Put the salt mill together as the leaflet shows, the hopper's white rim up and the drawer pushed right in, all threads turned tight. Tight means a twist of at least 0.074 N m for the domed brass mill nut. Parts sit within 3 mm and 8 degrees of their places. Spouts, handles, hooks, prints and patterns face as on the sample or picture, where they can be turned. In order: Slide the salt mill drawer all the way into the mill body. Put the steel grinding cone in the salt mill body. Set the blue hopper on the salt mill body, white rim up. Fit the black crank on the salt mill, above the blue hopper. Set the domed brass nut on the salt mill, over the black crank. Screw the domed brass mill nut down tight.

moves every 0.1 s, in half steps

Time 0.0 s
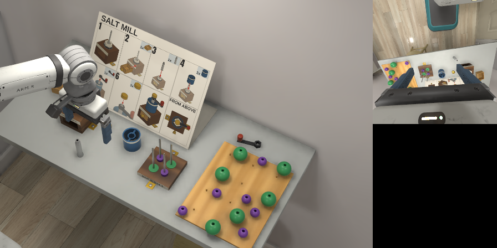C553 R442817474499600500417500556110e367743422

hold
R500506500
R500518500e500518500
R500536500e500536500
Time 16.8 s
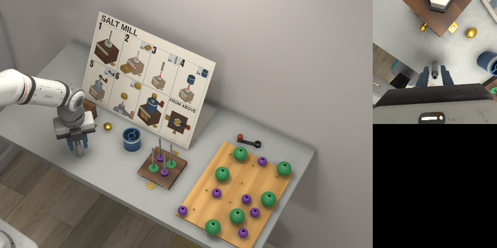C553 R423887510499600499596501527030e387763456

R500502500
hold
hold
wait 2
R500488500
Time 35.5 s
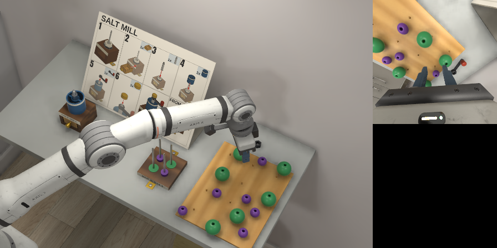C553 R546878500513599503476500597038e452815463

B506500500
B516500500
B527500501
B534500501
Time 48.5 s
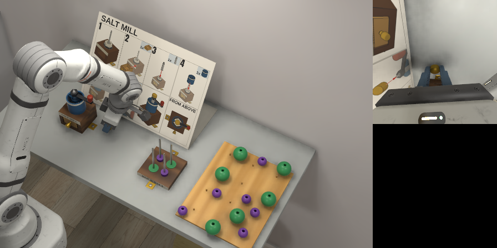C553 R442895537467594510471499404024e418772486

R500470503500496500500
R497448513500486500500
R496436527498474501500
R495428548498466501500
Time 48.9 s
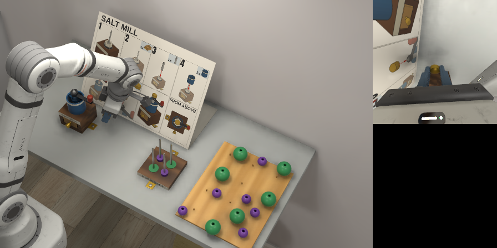C553 R441884541465594505484499401024e415770484

R494426562500462500500
R489428569500460500500
R485428567501460502500
R476424553501460502500
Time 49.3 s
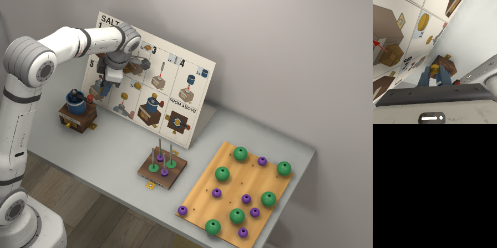C553 R439869554465594495513499401024e412771489

R465418533500460500500
R453416502500460500500
R444422476500460500500
R439434454501460502500
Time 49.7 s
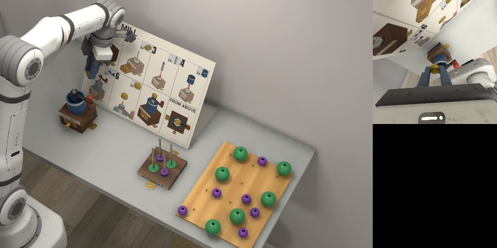C553 R429853554469594485541500409024e405768487

R437452445498460501500
R448492449498462501500
R461528462498466501500
R478540479498478501500
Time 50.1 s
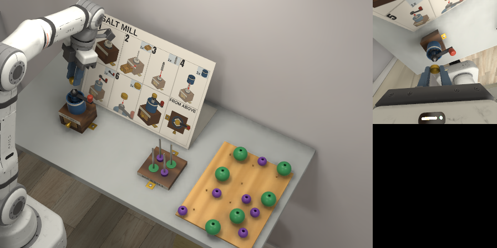C553 R419853544473593477563499422024e398764480

R491532492500490500500
R499518498
R502508499
hold
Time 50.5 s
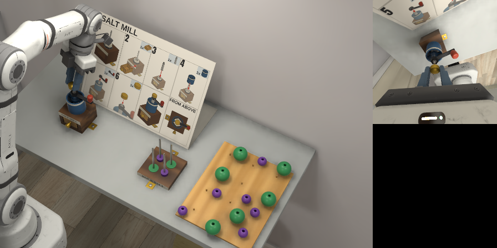C553 R419856544473594477565500424024e398764481

R500502500
hold
hold
hold
R500506500
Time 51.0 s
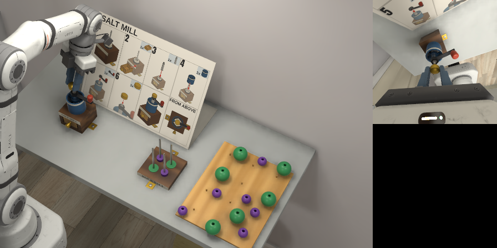C553 R419857544473594477564500424024e398764481

R501514502
R500516500500502500500
R500516500
R500514500
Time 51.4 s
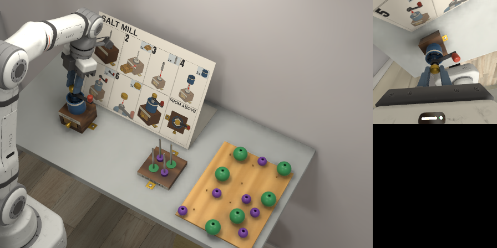C553 R419860544473594477564500423024e398764482

R500514500
hold
hold
R500506500500500500513
hold
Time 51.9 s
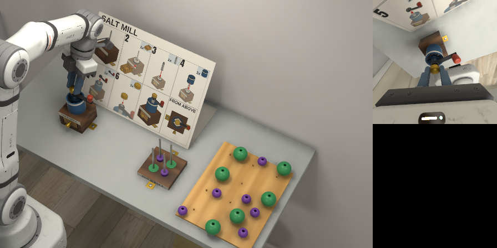C553 R419861544473594477564500423024e399765482

hold
hold
hold
R500498500505498496500
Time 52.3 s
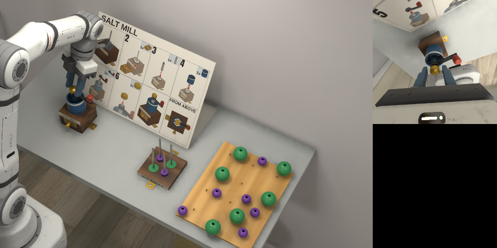C553 R419862544473594477564500423037e399765483

R500496500509494492500
R500496500516488485500
R500498500521484478500
R500500503525482474500
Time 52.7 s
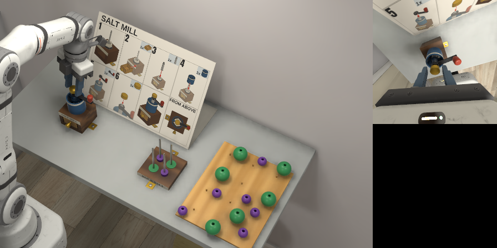C553 R419861544487598487571500429037e395762477

R501500502525482477500
R501502502519486482500
R501502502513492487500
hold
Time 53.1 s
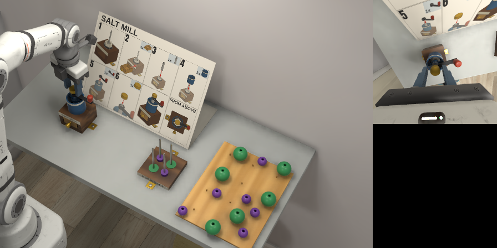C553 R419862544499600498576500435037e390760469

hold
hold
R500500500500500500463
hold
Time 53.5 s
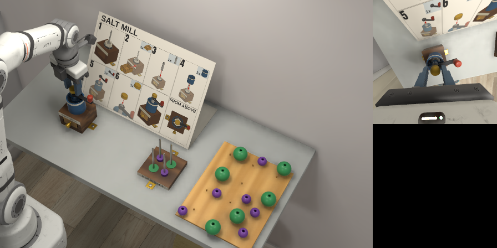C553 R419862544499600499577500436034e390760468

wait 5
R498502501
hold
hold
R498502501501546502500
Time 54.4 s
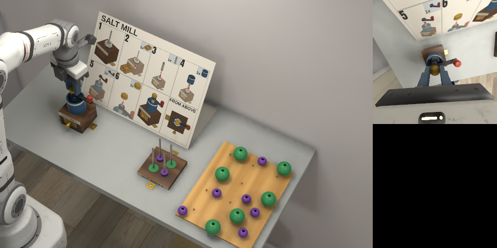C553 R419862544500600499577500436024e390760468

R498502501501592502500
R498502501500614500500
R498502501500616500500
R498502501500616500500
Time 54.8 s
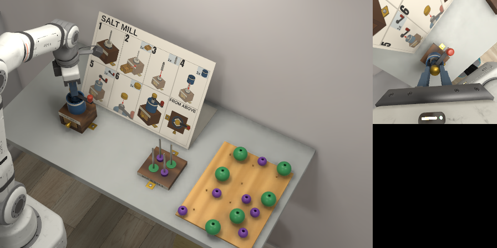C553 R419862544500600499525499403024e390760468

R498502501500618500500
R498502501500618500500
R498502501500616500500
R498502501500616500500
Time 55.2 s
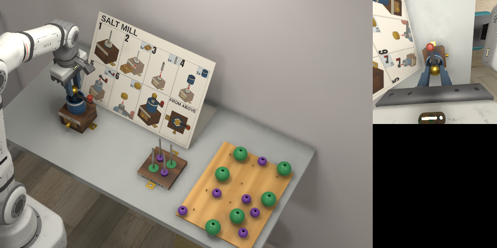C553 R419862544499600499437499423024e390760468

R498502501500616500500
R498502501500618500500
R498502501500618500500
R500502503500616500500
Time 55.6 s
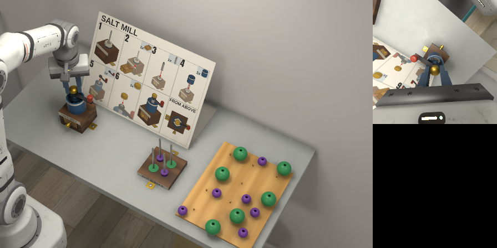C553 R419862544499600499400499495024e390760468

R500502503500616500500
R500502503500616500500
R500502503500616500500
R500502503500618500500
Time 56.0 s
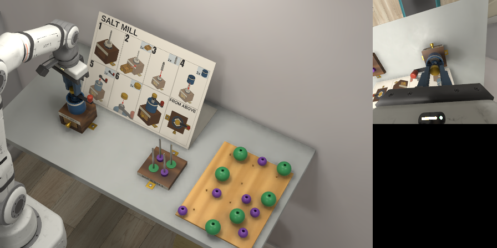C553 R419862544499600499429500570024e390760468

R500502503500618500500
R500502503500616500500
R500502503500616500500
R500502503500616500500
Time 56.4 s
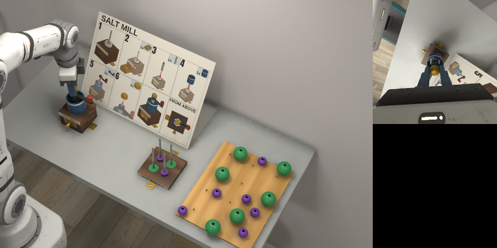C553 R419862544499600499494501600024e390760468

R501502502500618500500
R500502500500618500500
R500502500500616500500
R500502500500616500500
